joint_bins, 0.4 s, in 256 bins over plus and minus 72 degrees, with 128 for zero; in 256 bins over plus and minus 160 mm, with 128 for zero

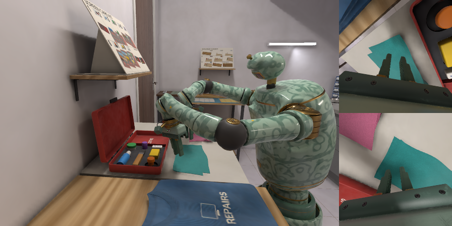R joints 123 10 -102 85 142 -102 58, 527 -5 66, -10 0 -99, -72 70 7, 22. L joints 107 33 -80 82 151 -140 -31, 570 199 72, -24 1 -97, 68 -71 -18, 22. Torso joints 155. Base. Camera 533 934 427, 10 -96 -24, -99 -10 1

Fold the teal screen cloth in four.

144 121 117 150 114 154 190 50 125 125 134 138 123 130 90 50 128 128 128 128
